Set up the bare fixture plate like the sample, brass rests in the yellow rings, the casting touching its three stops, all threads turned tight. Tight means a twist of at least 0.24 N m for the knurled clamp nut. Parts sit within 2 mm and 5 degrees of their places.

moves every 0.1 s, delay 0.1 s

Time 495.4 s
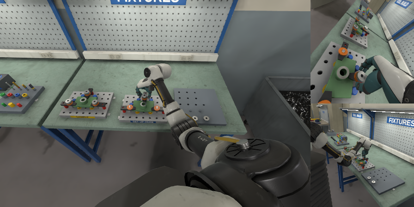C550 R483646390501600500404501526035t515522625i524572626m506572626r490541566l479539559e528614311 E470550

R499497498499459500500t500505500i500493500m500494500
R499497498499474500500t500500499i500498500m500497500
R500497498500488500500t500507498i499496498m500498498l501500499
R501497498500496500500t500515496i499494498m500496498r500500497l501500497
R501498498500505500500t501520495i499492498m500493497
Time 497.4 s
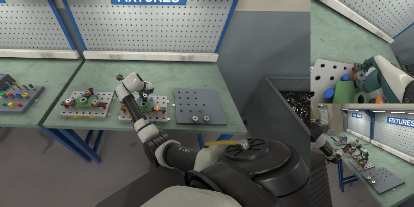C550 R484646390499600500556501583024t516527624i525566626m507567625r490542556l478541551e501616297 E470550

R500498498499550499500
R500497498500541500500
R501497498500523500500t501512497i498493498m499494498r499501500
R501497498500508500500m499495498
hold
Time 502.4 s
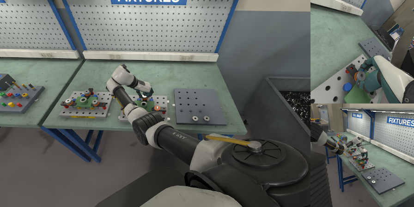C550 R484646390500600501597500525024t516527624i524566626m506567625r490542556l478541551e493600309 E470550

hold
R501498497499503500500t501513497i498493498m500494498r500501500l500501500
R501498498499502500500t500505499i499497499m500498499
R500498498500486500500t500499500i500501500m500502500r500499500l500499500
R500498498500468501500t500497500i500503500m500504500r500499500l500499500
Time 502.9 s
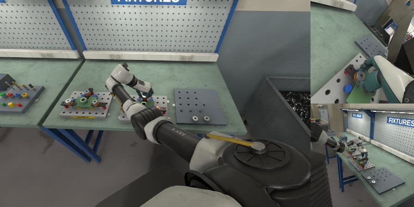C550 R484646389500600500598500518025t516526625i524566626m506566625r490543556l478542551e493597311 E470550

R500498498500455501500t500496500i500505500m500506500
R500498499500449500500t499495499i500507499m500506500r500500503l500500503
R500499499501445500500t499496500i500505500m500503500r500499504l501499503
R500499499501444500500t499498500i500502500r500499507l501499506
R500499499501444500500
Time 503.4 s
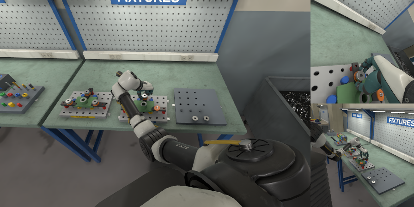C550 R484646390499600499559501581038t515521624i524574625m506574625r490541559l478540553e501615298 E470550

R500498499500444500500r500499504l500499504
R499498499501455500500t500506500i499495500m500495500r500500503l500500503
R499498498501473500500
R499498498500488500500i500495500m500495500
Rt500504500i500495500m500495500
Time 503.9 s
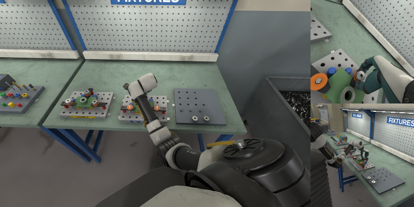C550 R484646390500600500481500598031t515524624i524570626m506570625r490540566l478539560e514622294 E470550

Rt500504500i500494500m500495500
Rt500501500i500499500m500499500
R500499498500506500500t501511497i499495498m500495498r500500499l501500499
R500499498500517500500t502522493i498489497m500490496r500500497l501500497
R499499498500525500500t502525491i498487496m500488495
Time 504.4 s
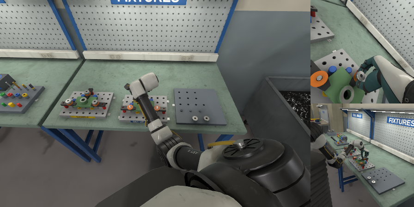C550 R484646390500600500480500598026t515527624i524567626m506567626r490541566l479539560e514622294 E470550

R499498499500527500500t503518494i498489497m500490496r500500497l501500497
R500498499500528500500t504519494r500500497l500500498
R500498499500528500500t506522492i498488496m499488495l500500498
R500498499500528500500t506525491i498486496m499487495r500500497l500500498
R500498498500528499500t507527490m499486494l500501498
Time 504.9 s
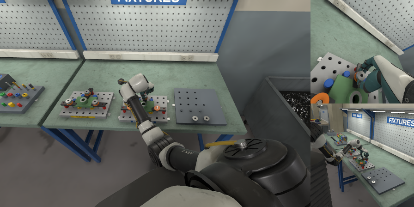C550 R484646390499600500527500596023t513528624i524566625m506567625r490540561l479540555e506619294 E470550

R501498498500528499500r500500497l500501498
R501498498500528500500i497486495l500501498
R501498498500529500500
R501498498500528500500t510527490r499501499l500501498
R501498498500528500500
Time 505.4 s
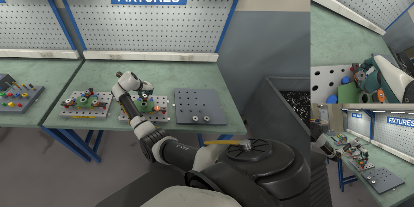C550 R484646390499600500569500572022t510529623i525565625m506567625r491540558l479541552e499613298 E470550

R501498498499529500500
R501498497499529500500t513527490r500501499
R500498498500529500500
R499498500500522500500t514527490i496485495m500490496r500501499
R499498500500512500500
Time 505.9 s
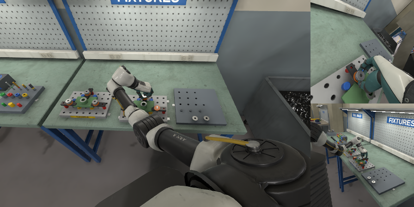C550 R484646389500600500595500531021t509529623i525566625m506564624r490542556l478542551e494602308 E470550

Rt516527490i497484495m500494498r500501499
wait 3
Rt517526489i497483494
hold
hold
R499497503500503501500t509513497i499491498m500497499
Rt499500500i501500500m500501500
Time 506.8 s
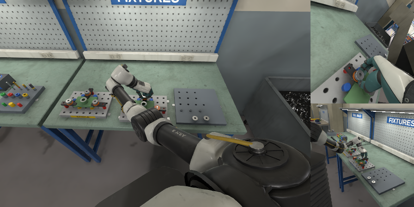C550 R484647389501600500598499521019t510531623i523567625m506562623r490543556l478542551e493599311 E470550

R499498504501487501500t500498500i500502500m500502500
R499498502501468501500t501496500i500504500m500504500
R499498500500456501500t504493500i500507500m500507500r500499502l500499501
R499498499500452500500t507492501i500504500m500508501r500498506l501498505
R499498498501451500500t506494501m501508501r500499504l500499504
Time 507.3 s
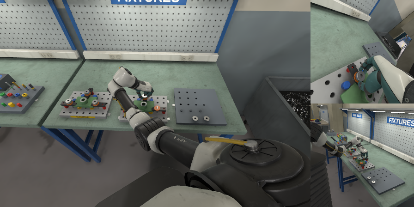C550 R484646390499600499585501553030t509525623i523572625m506567624r490542556l478541551e496608304 E470550

R500498498501452500500t504503501i500496500m501499501r500499508l501499507
R500498498501464500500t501506500i500495500
R500498499500479500500t500506500i500495500
R500499499500492500500t500505500i500495500m500496500
Ri500495500m500496500
